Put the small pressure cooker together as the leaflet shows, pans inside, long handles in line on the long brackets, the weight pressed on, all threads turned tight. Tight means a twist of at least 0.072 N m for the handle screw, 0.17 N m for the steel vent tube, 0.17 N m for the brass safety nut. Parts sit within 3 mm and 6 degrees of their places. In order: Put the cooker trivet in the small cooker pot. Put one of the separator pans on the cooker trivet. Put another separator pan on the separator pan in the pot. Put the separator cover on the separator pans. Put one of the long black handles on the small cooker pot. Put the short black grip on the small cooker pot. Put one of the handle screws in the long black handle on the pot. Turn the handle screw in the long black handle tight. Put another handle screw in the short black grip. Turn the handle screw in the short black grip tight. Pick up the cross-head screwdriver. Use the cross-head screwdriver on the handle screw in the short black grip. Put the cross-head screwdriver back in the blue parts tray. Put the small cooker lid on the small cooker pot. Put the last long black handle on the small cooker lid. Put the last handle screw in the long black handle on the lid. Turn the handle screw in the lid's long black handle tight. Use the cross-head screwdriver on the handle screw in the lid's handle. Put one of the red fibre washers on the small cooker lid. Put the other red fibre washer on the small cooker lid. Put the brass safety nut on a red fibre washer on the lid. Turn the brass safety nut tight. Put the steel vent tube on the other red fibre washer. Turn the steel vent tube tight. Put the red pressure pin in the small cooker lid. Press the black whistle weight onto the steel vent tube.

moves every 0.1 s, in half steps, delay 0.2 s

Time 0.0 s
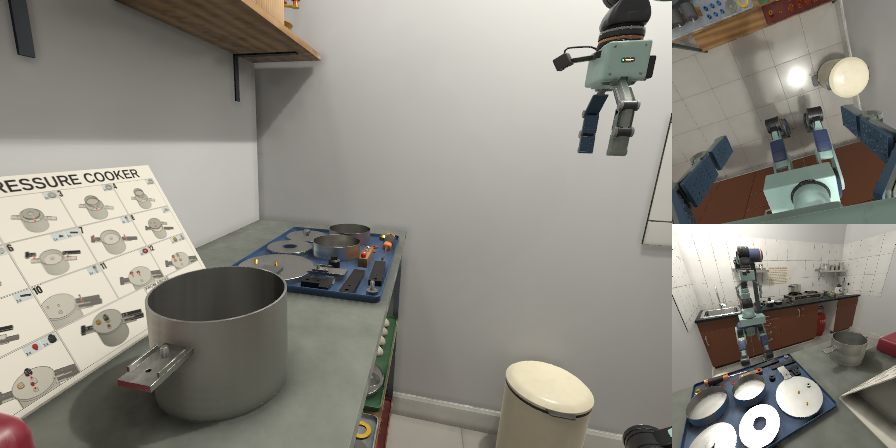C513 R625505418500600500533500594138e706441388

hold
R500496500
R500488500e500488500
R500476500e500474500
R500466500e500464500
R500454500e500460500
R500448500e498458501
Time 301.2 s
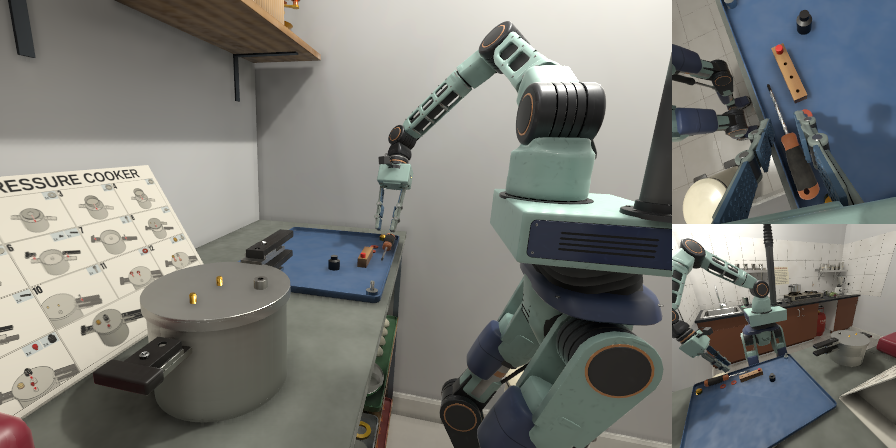C513 R543561506485586452405500531031e604448493

R500504500502498499500
R499502498
hold
hold
hold
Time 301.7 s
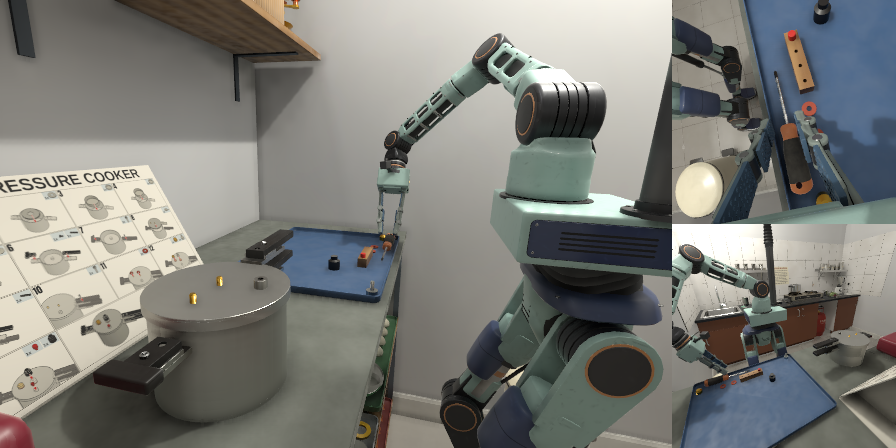C513 R544563506487587452404500527031e603449493

R498506501
R497514502
R497524502
R498528501
R498524501
R500518500
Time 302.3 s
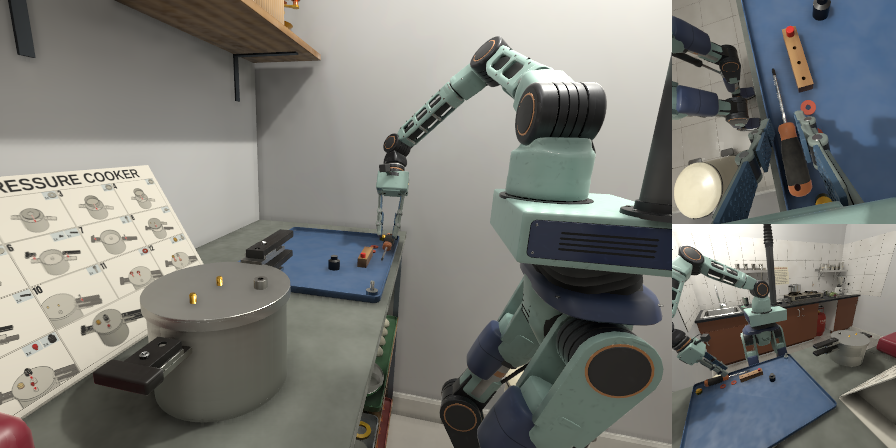C513 R543567507487587452404500527031e602452495

hold
R500504500
hold
hold
hold
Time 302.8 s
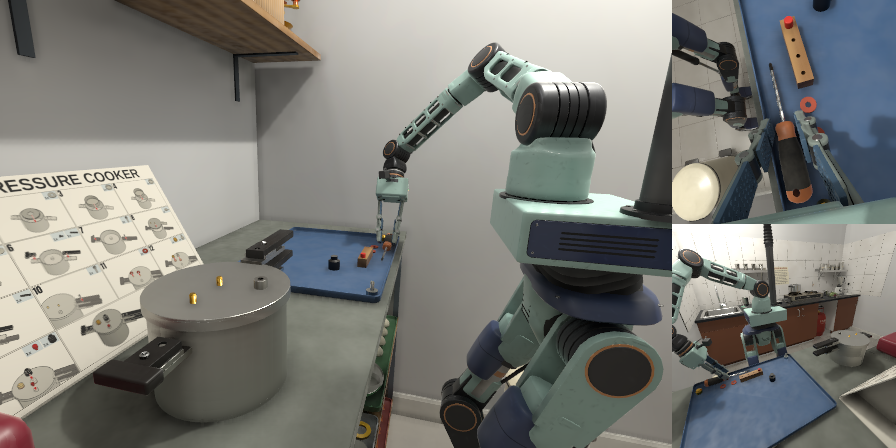C513 R543570507487587452404500527031e602454496

R500502500
R501506502500502500500
R501508502
R497508502
R494510502
R497512499
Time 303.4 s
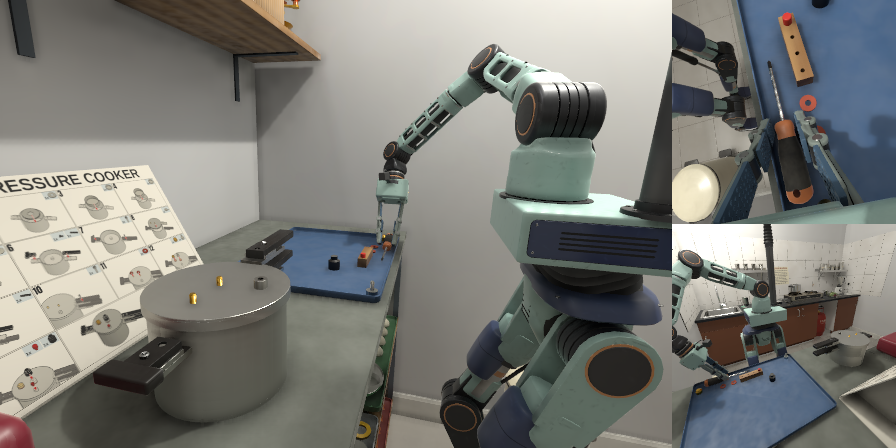C513 R543572507486587452404500528031e602455496

R500500500
hold
R497500499
hold
hold
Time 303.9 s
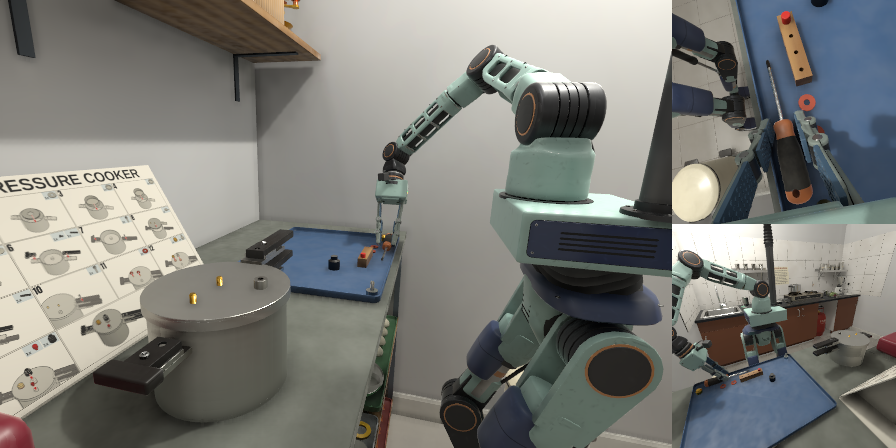C513 R543572507487587452404501528031e602455496

R500500500
R499500498
R497498499499500503500
R496500501
R497504499
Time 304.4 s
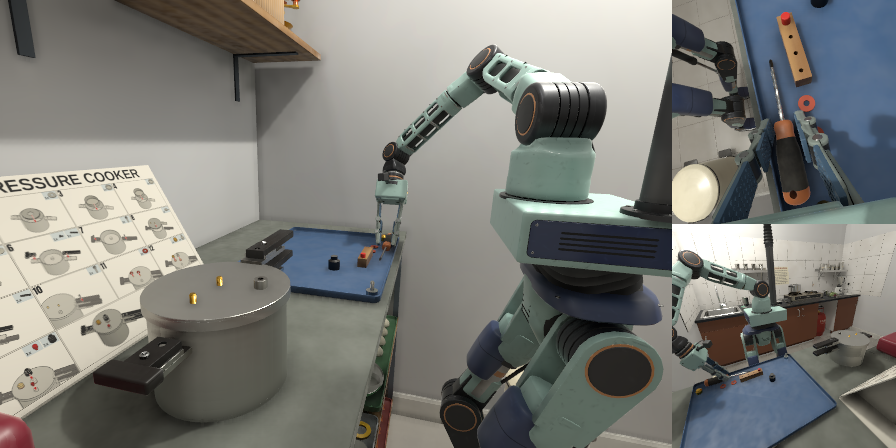C513 R543572507486586452404500528031e602455496

R497508499
R500510500
R500508500
R500504500
hold
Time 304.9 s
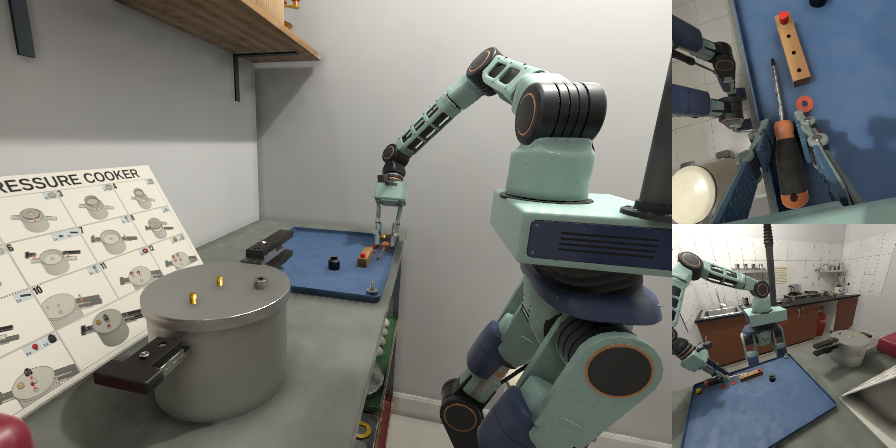C513 R542573507485586452404499528031e602457497

hold
R500500500500498500469
hold
hold
hold
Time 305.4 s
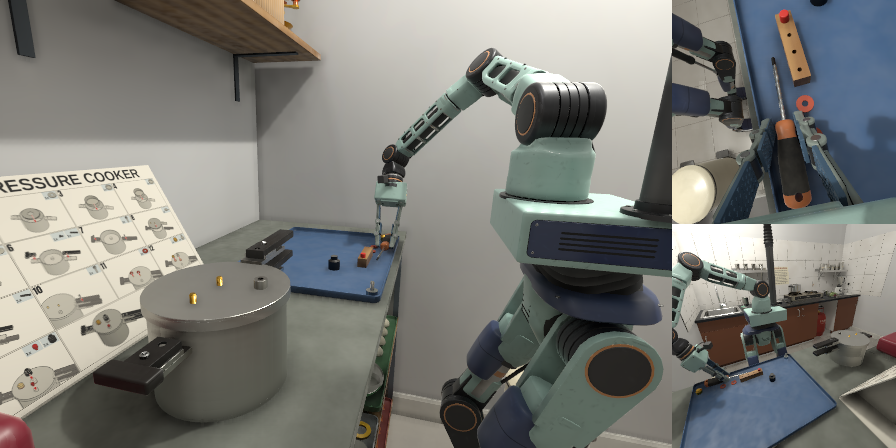C513 R542573507486586452404499527027e601457497

hold
hold
R500488500
R500472500
R495450493503500498500
R487434482508500497500
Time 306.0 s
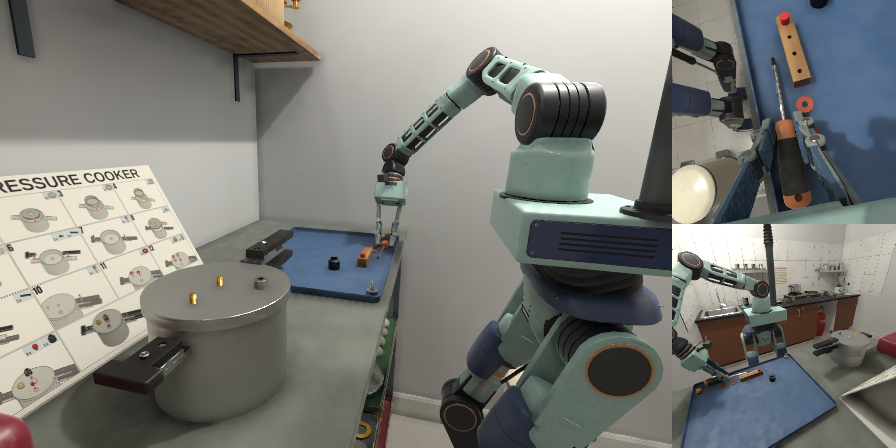C513 R542571507486586452404499527026e602455496

R470430457517498496500
R454434434524496493500
R446442418529494489500
R442444413530494491500
R442446413530494491500
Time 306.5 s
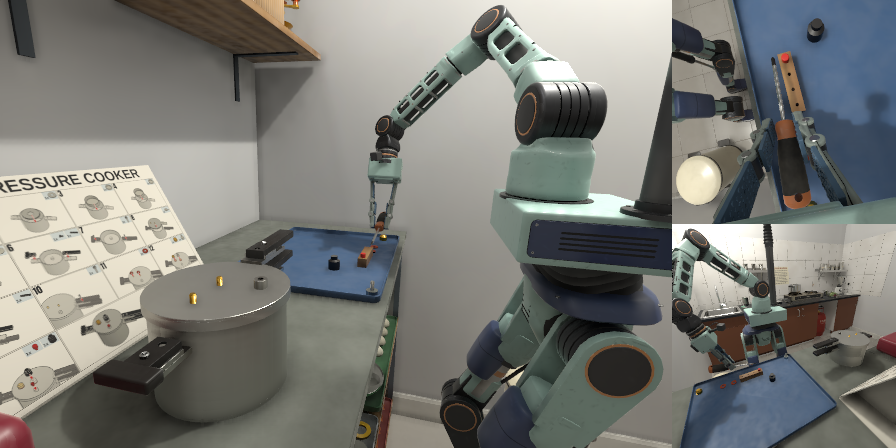C513 R533554494492595468403500525026e595431481

R445448414530494491500
R444448412530496491500
R446448411530496491500
R446450411529496492500
R446452411529496492500
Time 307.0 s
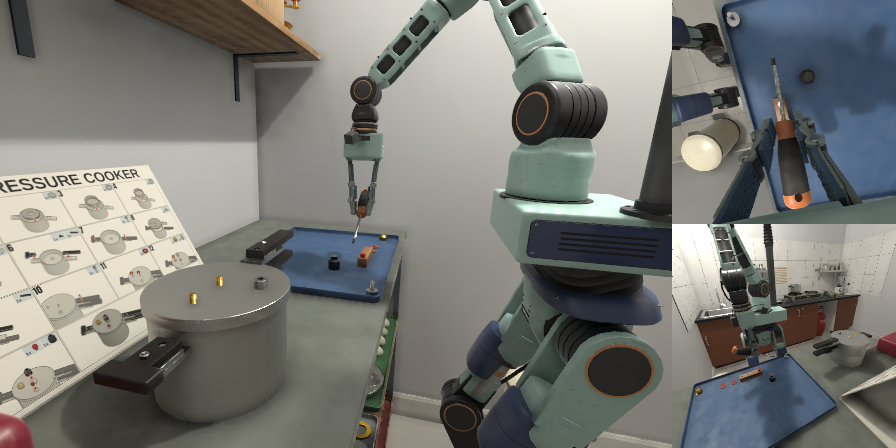C513 R518540470501600498402501521026e579410453

R447448413530496494500
R448440414530496494500
R453434418527496493500e473496453
R454430423525496495500e470502464
R454430423525496495500e463506467
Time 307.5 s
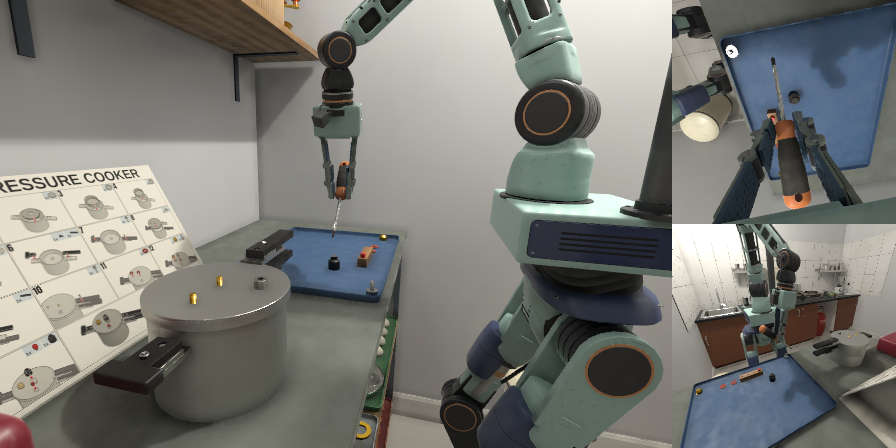C513 R504524447507596527401502517026e570406433

R454434420527496493500e448514470
R452450414530496494500e425528469
R448468407533496494500
R444482402533496494500
R446492401533496494500
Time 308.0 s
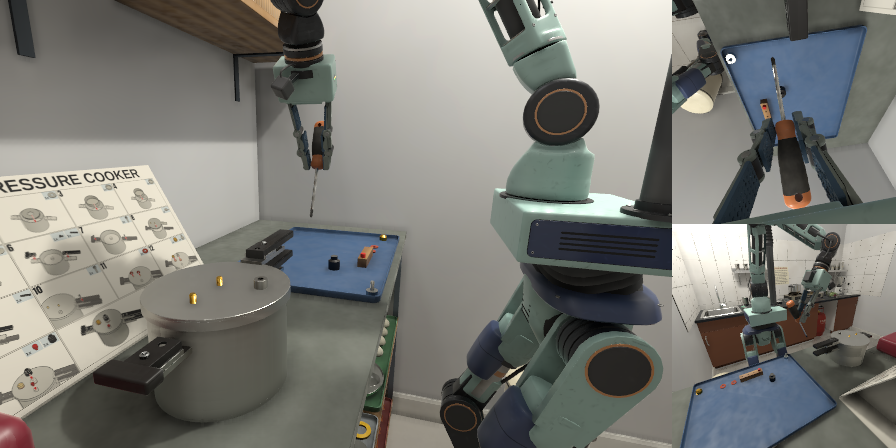C513 R490508424510585552401503514026e553411424

R449496406534496496500
R449496406534496496500
R451498412532496497500e437580385
R458502425528496498500e464572381
R473510451519496499500e484550414
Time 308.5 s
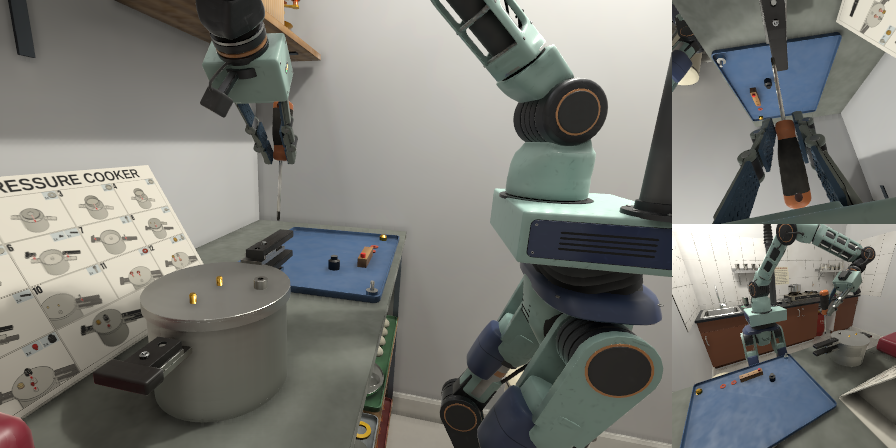C513 R476505398512565575401503513026e530431399

R488518479e494524456
R497516499502498499500e500506483
R499508503e502502492
Re501500494
hold
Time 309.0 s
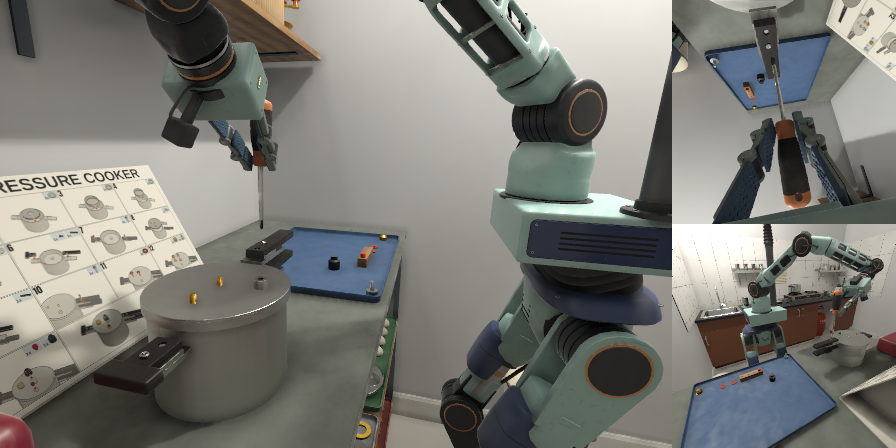C513 R472508391511558581401503511026e528438386

hold
hold
R500506500502502499500
R500512500e498508490
R500514500501502497500e500508486
R500512500501502497500e499510488
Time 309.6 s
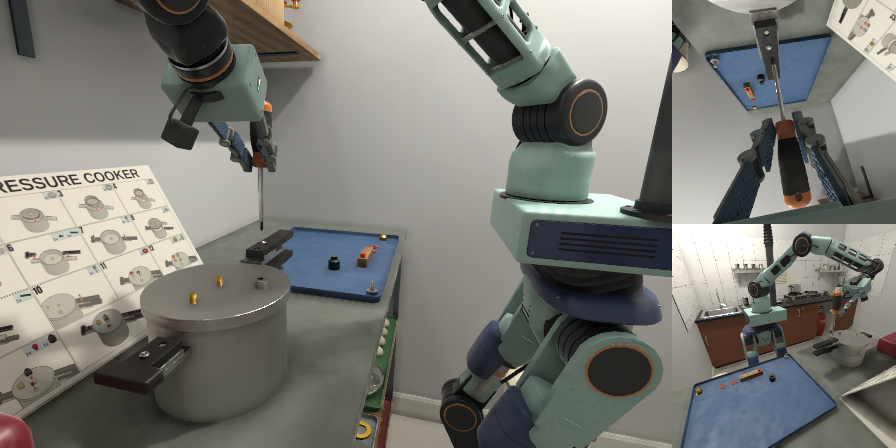C513 R472509391512557581401503512026e528439385

R500510500e498508494
Re498502497
hold
hold
hold
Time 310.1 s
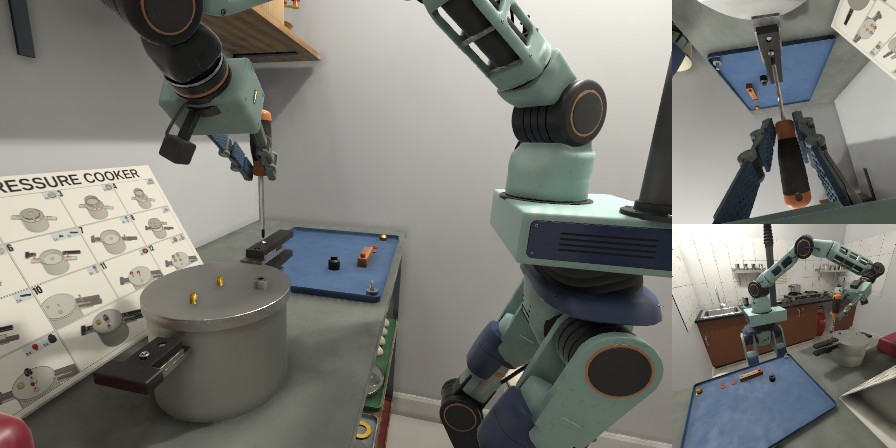C513 R472511391513557581401505513026e528440383

R500502500
R502504499
R502506499
R500506500
R500506500
R500508500
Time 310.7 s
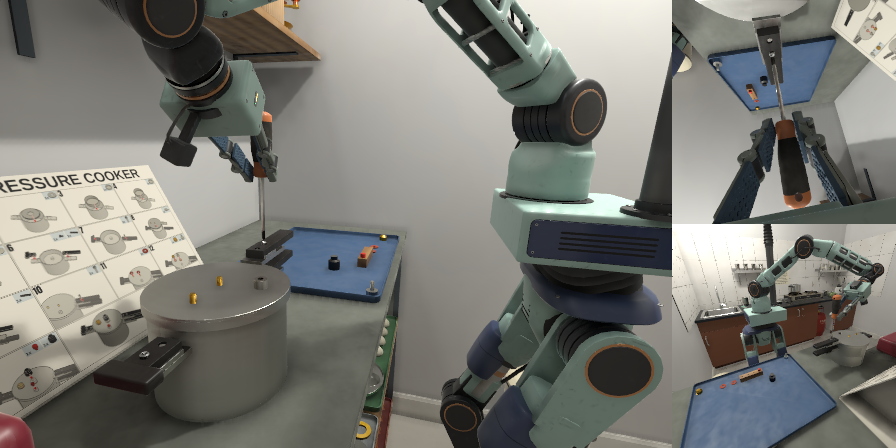C513 R472512391513557581401505513026e527440383

hold
hold
hold
R500502500
R500502500500502500500
R499502498499512498500
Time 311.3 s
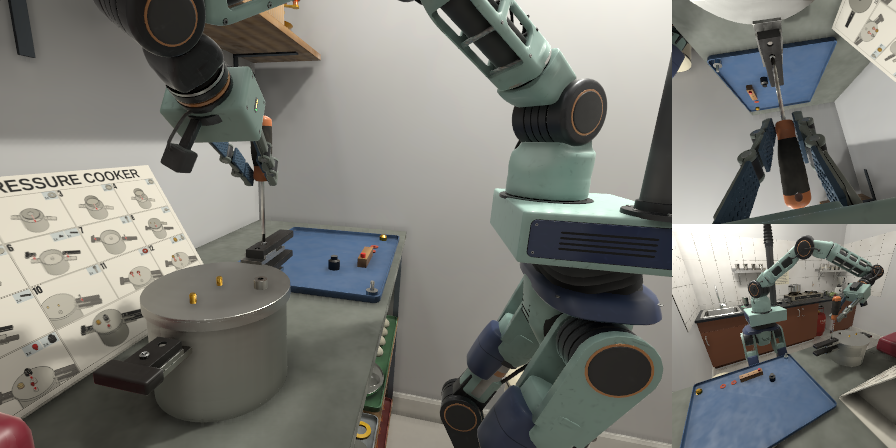C513 R472514391513557581401505513026e527441383

R497500499499520498500e486530487
R497500502500524500500
R497500502501526502500e486538480
R497502502501526502500e488542476
R497502502501524502500e496542466
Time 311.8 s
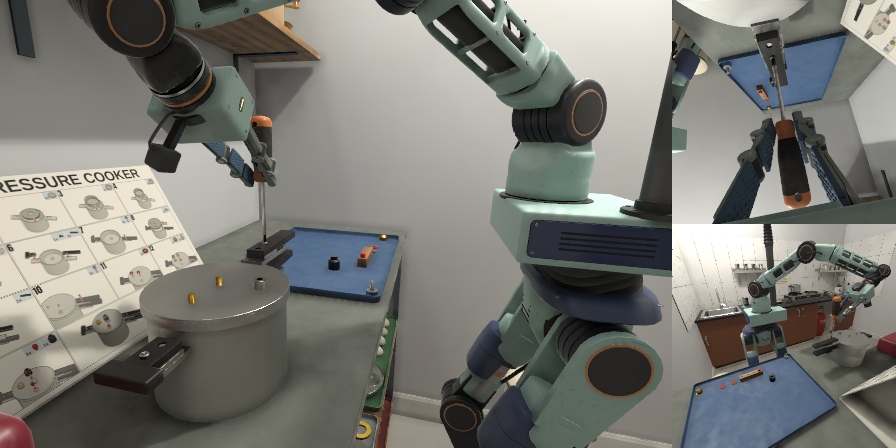C513 R472514391526557578404506528026e524449380

R498502504501516502500e501532460
R498502501501510502500e507522464
R499500498502506503500e507520464
R502506503503508501500e510528462
R503508508502508499500e511538456
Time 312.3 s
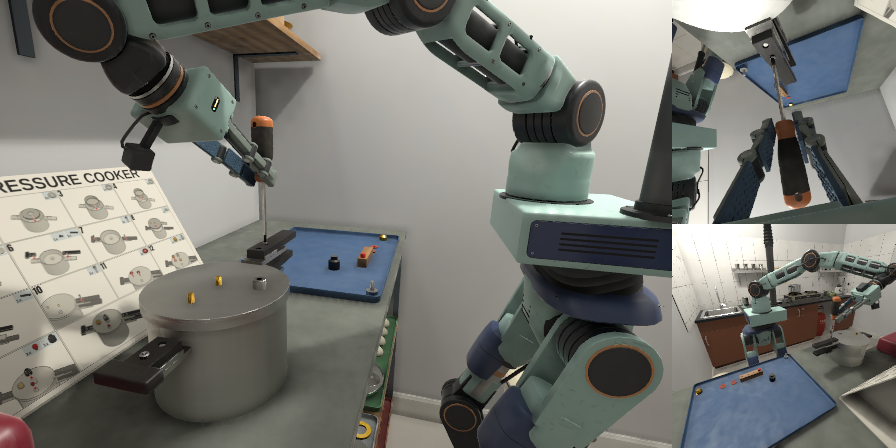C513 R471514392540557572411506545026e524458371

R501504502501506502500e515544448
R495496493501502504500e516538457
R494494492e513522476
R496498498
R500498500501500502500
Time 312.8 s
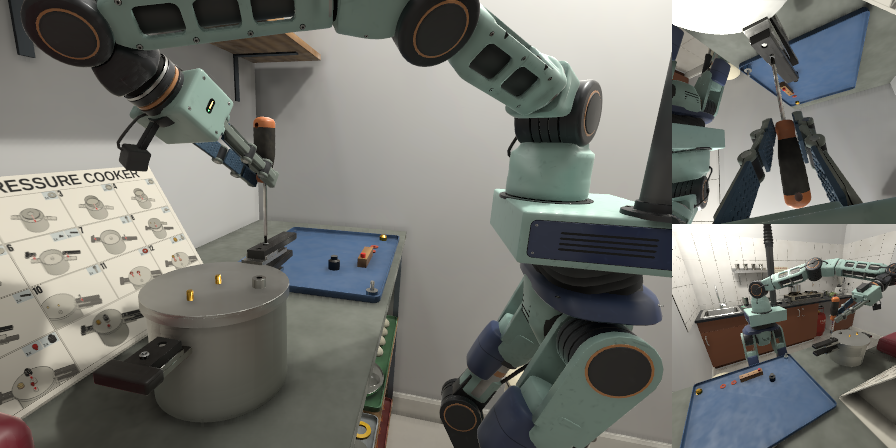C513 R471514391543558570413505549026e527467361

hold
hold
R498498501502498499500
R498496501501496497500
R500488500502494499500
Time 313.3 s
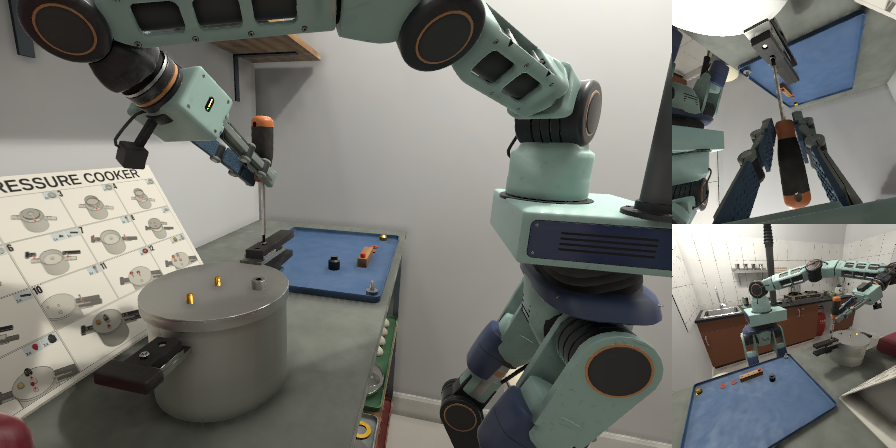C513 R471514391542558570413505548026e527467360

R502480499
R502482499500496500500
R500488500
R500492500502500499500
hold
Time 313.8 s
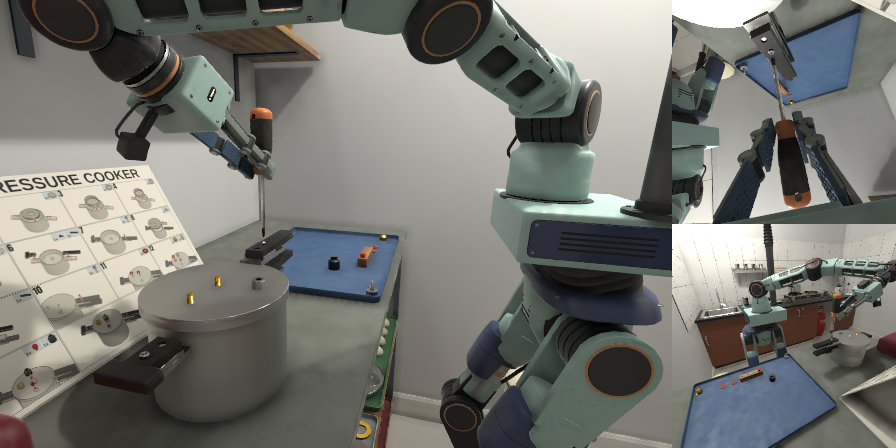C513 R471510392540557572411505545026e529464359

hold
hold
R501486502498500501500
R506474508497500502500
R519478531489498505500
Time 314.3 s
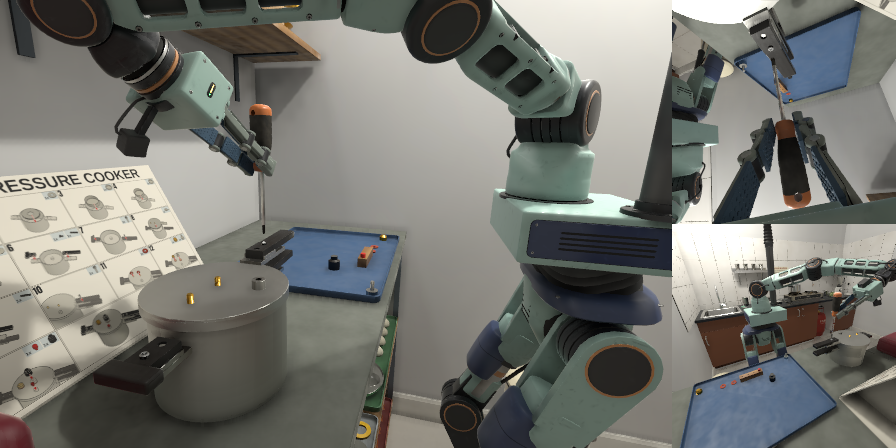C513 R471510391540557572411505545026e529464360

R533490555483496507500
R543496570478496510500
R551502584473496514500e572388513
R558506594469494514500e573388532
R560506597468494513500e568394553
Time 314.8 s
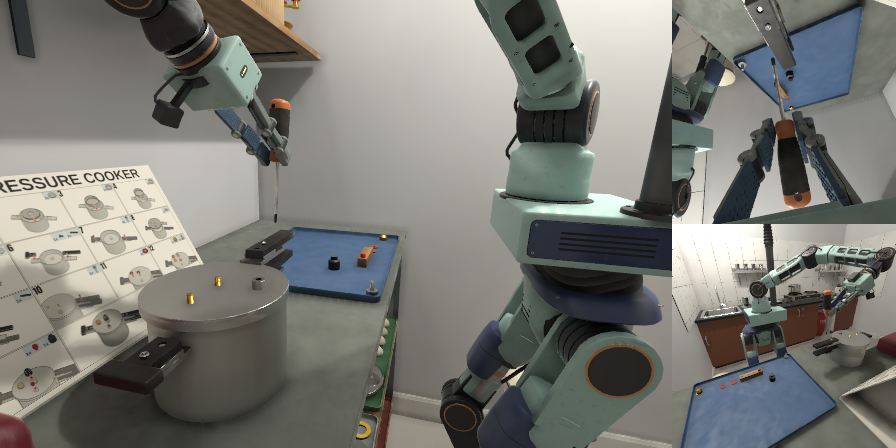C513 R479506404534569564410505543026e544439359

R560510597468494513500e560404568
R560520597469496514500
R557534592470496513500
R552550588471496511500
R547560582474496511500e507470570
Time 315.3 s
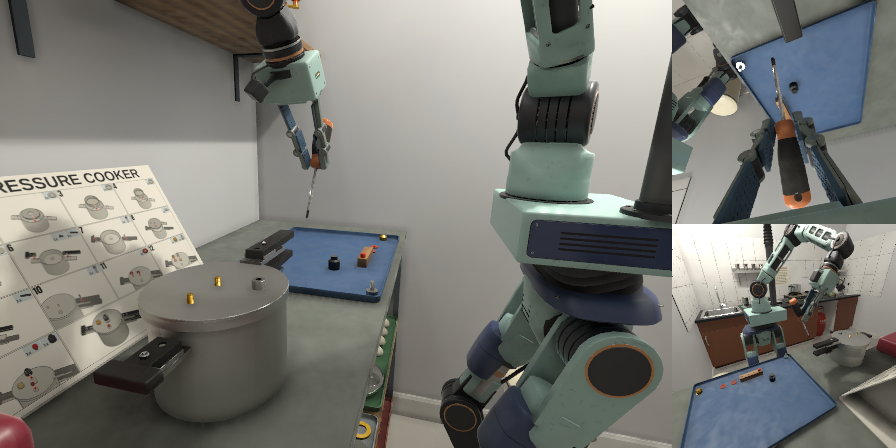C513 R496511430521589540407505536026e559414378

R548566579475496510500
R550566580474496511500
R551560584472496512500
R553554587471496511500e481496591
R553546587471496511500e469508589
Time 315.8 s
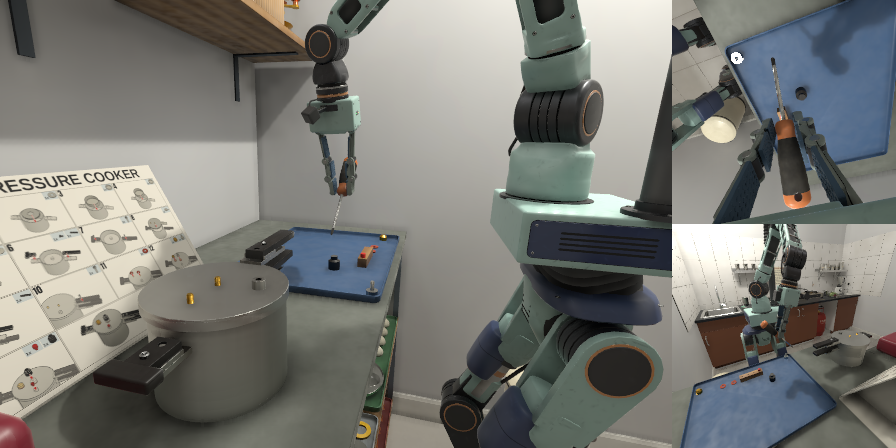C513 R510529453510598516405505531026e558409400

R553544587471496511500e466518594
R555546586469496512500e465528607
R555546586469496512500e466540619
R555548586469496512500e471552630
R554548584471498511500e480564633
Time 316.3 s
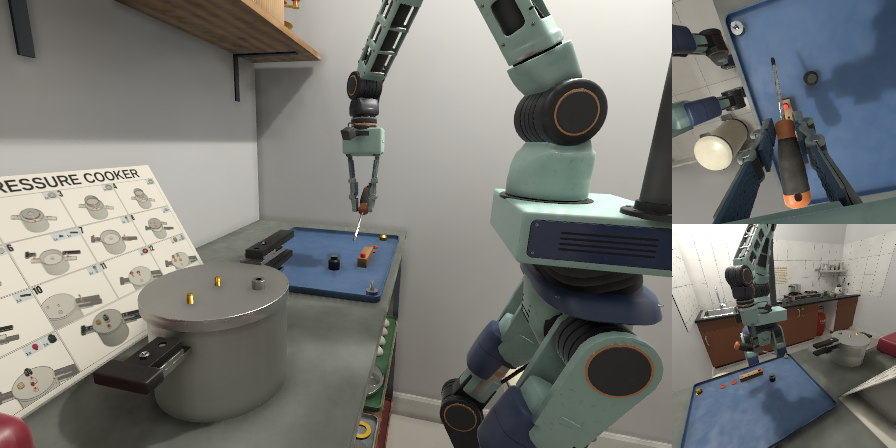C513 R524542476500599486404503527026e548415429

R553550583471498511500e502570640
R553550580471496511500e532574648
R550548575472498509500e558574643
R544546564476500507500e566570623
R529540541485500506500e553552583
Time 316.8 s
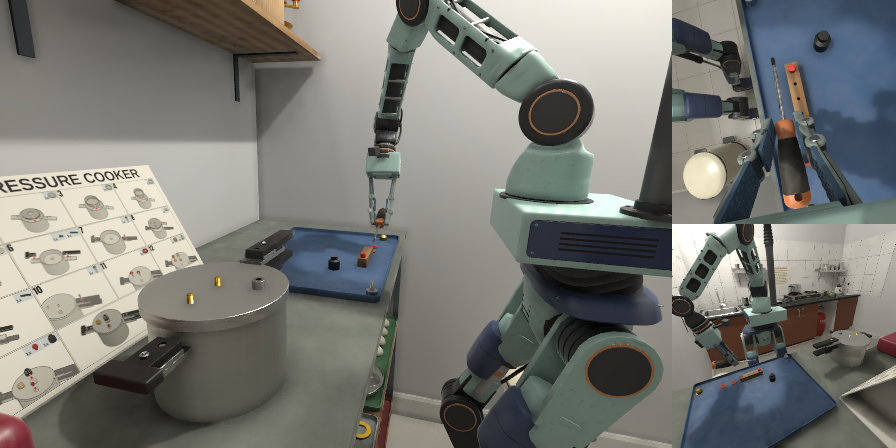C513 R538556498491590457403501523026e552435468

R513530518e534528542
R502516503e520506515
R500506500e512500506
R501502502500500500500
hold
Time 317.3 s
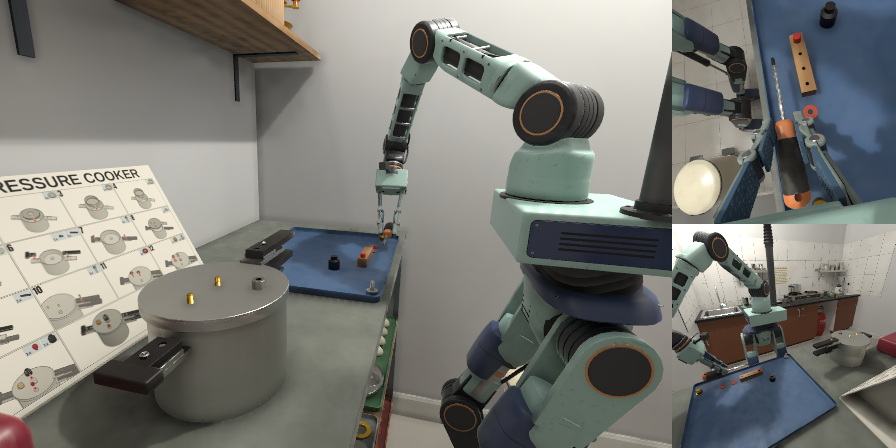C513 R543564506489585449403500522026e561443480

hold
R499500498
R498506497
R495512493e509502506
R495524493500502500500e517508515
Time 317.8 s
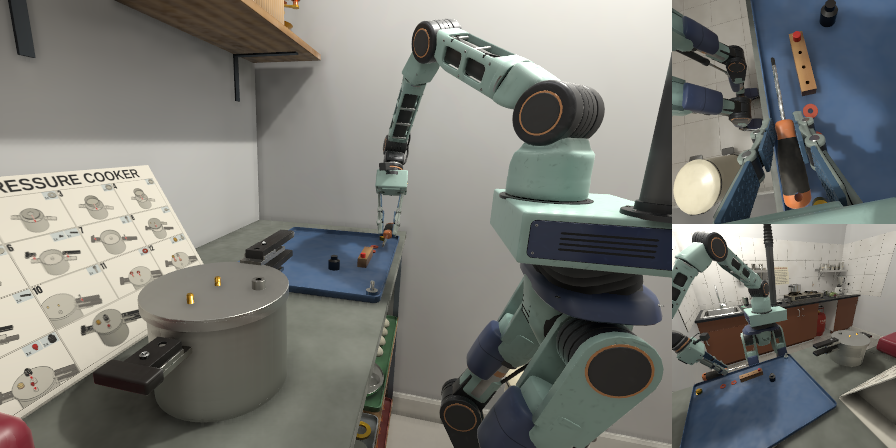C513 R543564506489585449403500522026e561443481

R498534494e518514519
R499530496e515516519
R499520498e514510513
R498510501e511506509
R500506500e510504508
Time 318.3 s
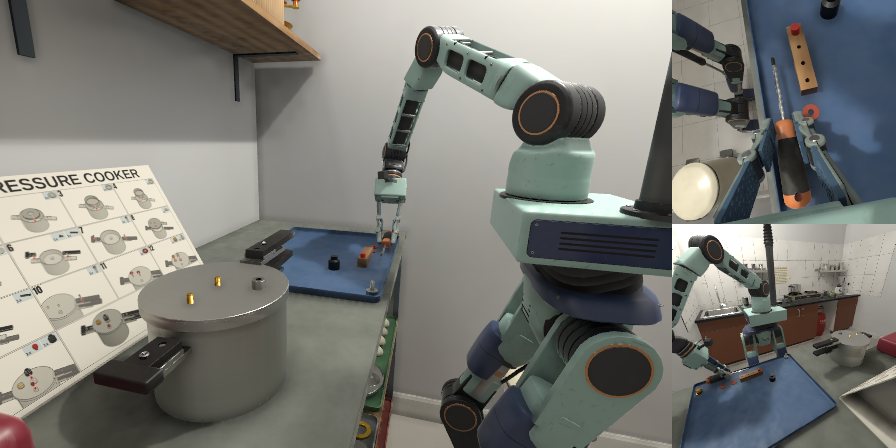C513 R542571505488585449403501523026e565446485

R501502502
hold
hold
hold
R500504500
R500508500
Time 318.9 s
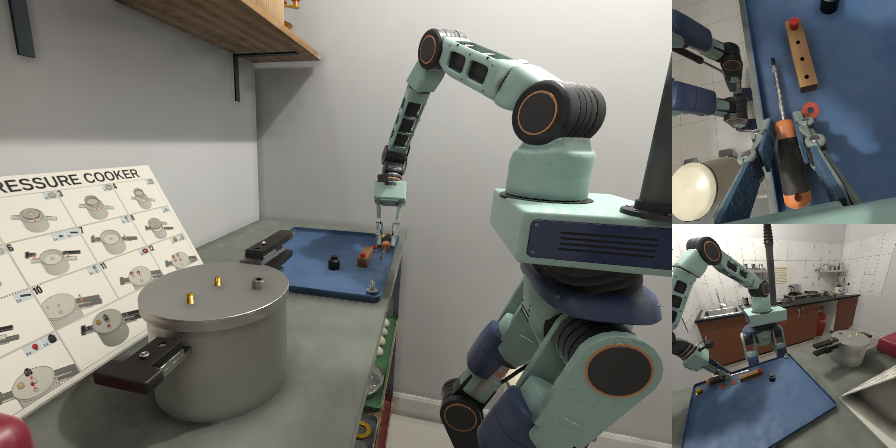C513 R542572505488585449403500523026e566447486

R500510500
R500508500
R500500500
hold
hold
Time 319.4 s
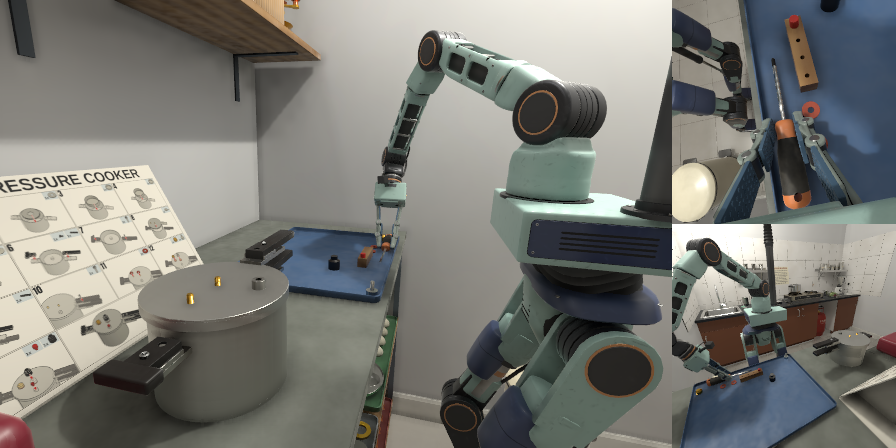C513 R542573505488585449403500523026e566447486

hold
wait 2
R500500500500500500510
R500500500500500500509
hold
hold
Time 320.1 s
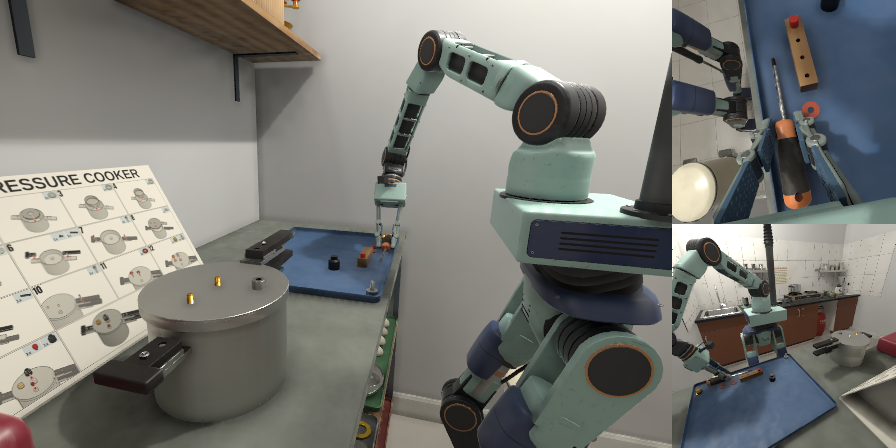C513 R542573505488585449403500523035e566447486

hold
hold
R501490502
R502476503
R501458504503504501500
R493448505510512498497
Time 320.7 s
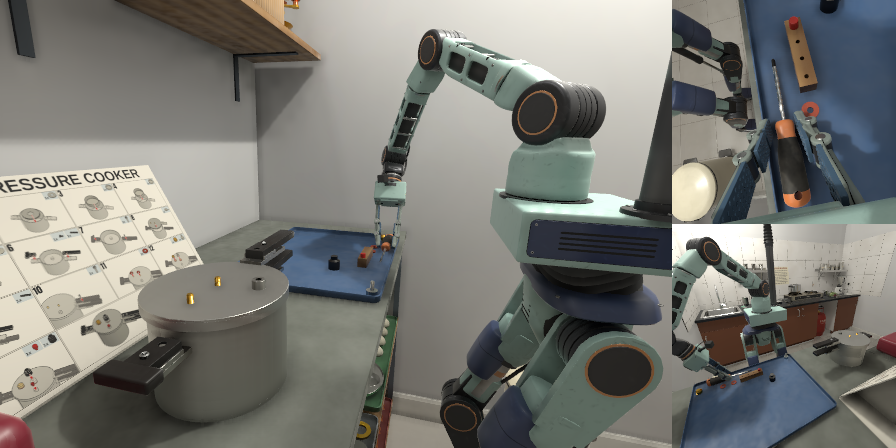C513 R543570505488585449403500523035e567446485

R475458495528534488500
R458476485546556478500
R457488481551562472500
R460496481547560470500
R469506487533546474500e433480417
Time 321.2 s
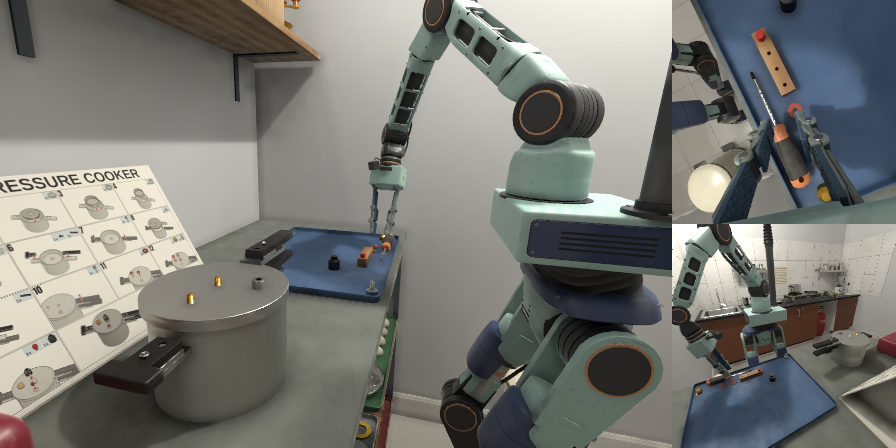C513 R536562503488598481418501557032e561425465

R480512492520526484500
R492512498509512492500
R497508499
R500504500
hold
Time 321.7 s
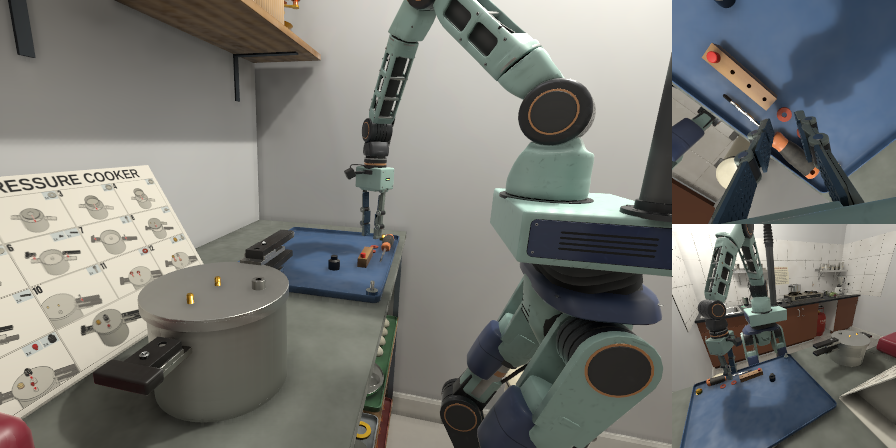C513 R531564501500600500434500575032e550424453

hold
R501506502
R504516502
R504530502
R502538503
R501534502
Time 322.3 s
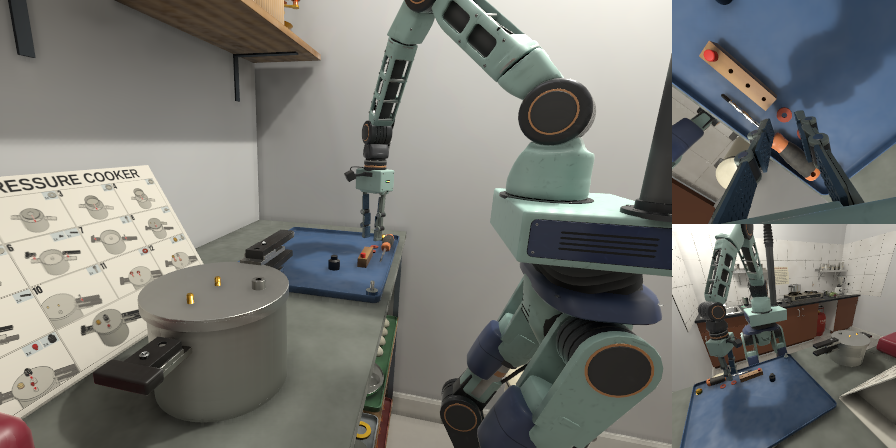C513 R532568501500600500433500575032e549426455

R500522500500502500500
R500512500
R500506500500500500500
hold
R500500500
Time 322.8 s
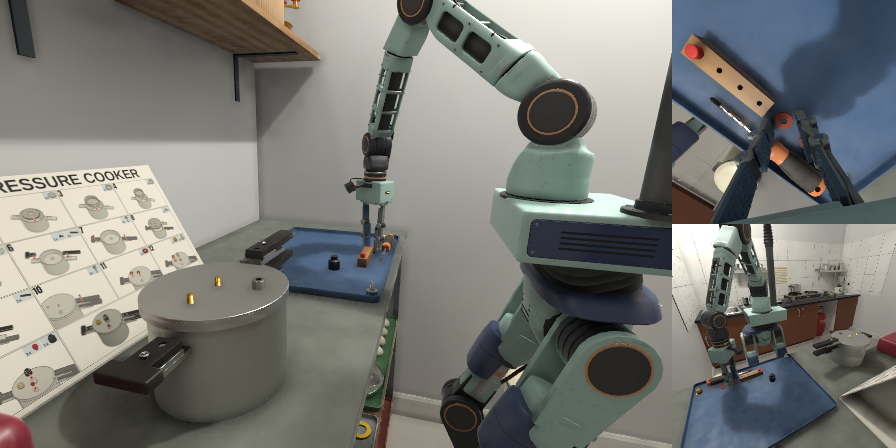C513 R532574502500600500434500575032e548430458

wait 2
R500502500
R500504500
R500506500
R500508500
R500508500
R500508500
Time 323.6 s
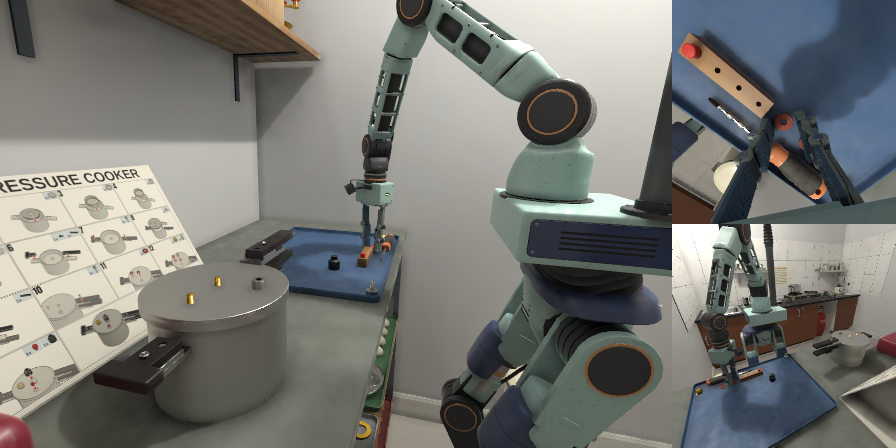C513 R532575502500600500434500575032e547430459

R500506500
R500500500
hold
hold
hold
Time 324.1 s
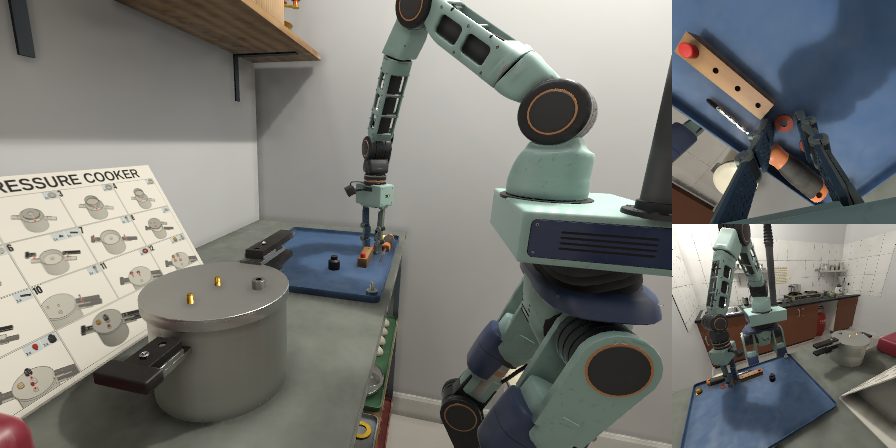C513 R532576502500600500434500575032e547431459

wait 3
R500500500500500500490
R500500500500500500490
R500502500500500500490
R500500500500500500474
hold
hold
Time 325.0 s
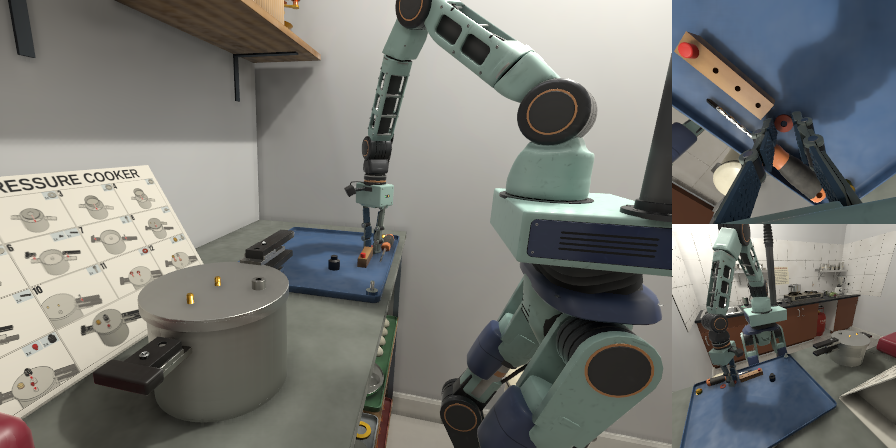C513 R532576502500600500434500575024e547431460

hold
hold
R500490500
R500476500
R499456498
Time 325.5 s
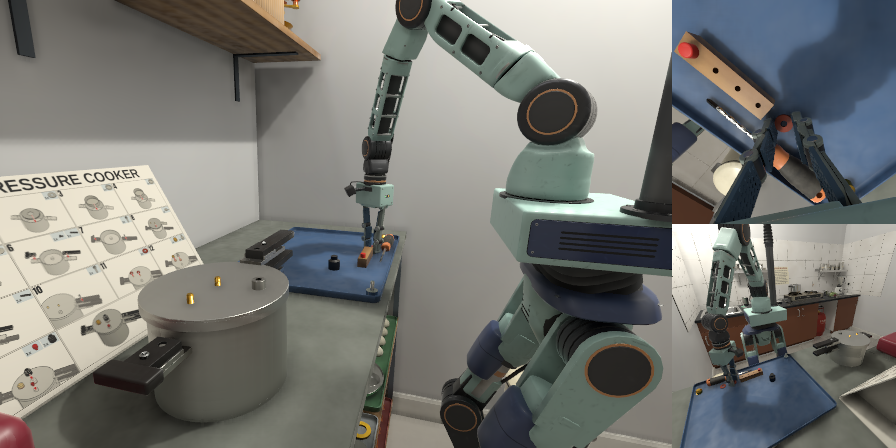C513 R532575502500600500434500575023e547430459

R495442489500502500500
R477440460500508500500
R459448424499516498500
R448456404501520497500
R448460400499520498500
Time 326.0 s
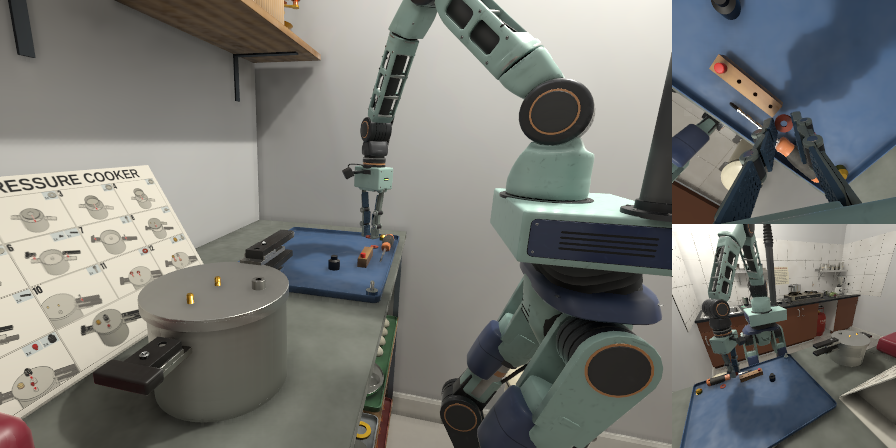C513 R527561493499600500439500579023e550420446

R445460397497522499500e496474413
R447462398500522500500
R444462398500522500500
R448462400499520498500
R445460397497522499500
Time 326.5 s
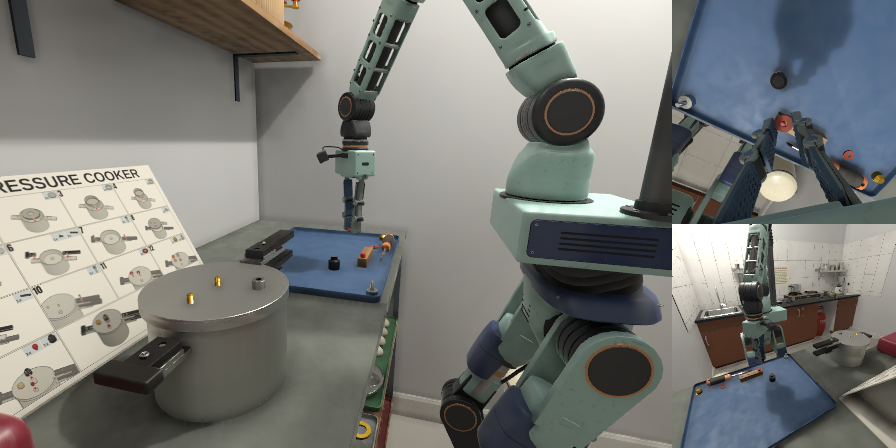C513 R512550465500600501456499590023e550413423

R445460397498522501500
R448462400498522501500
R445462399498522501500
R444462398498522501500
R445466397500522500500e501504448
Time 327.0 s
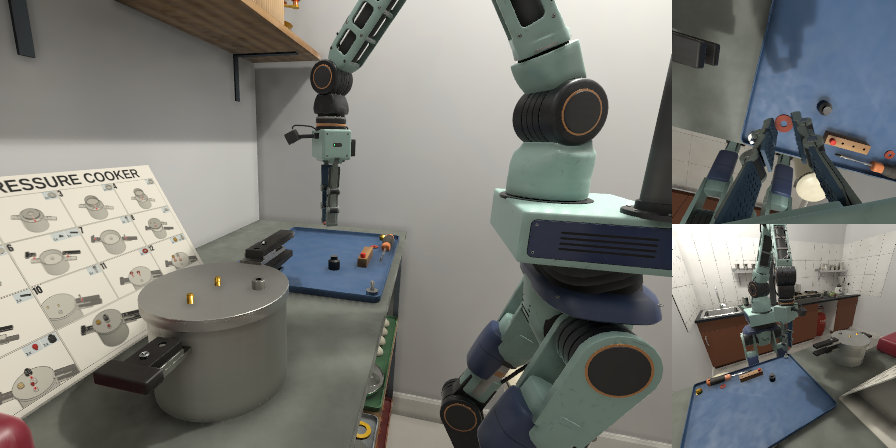C513 R497539437500600500476500597023e554410407

R445476392499522498500e491512445
R443488393498522501500e485518450
R443494393498522501500
R445498392498522501500
R445502392498522501500
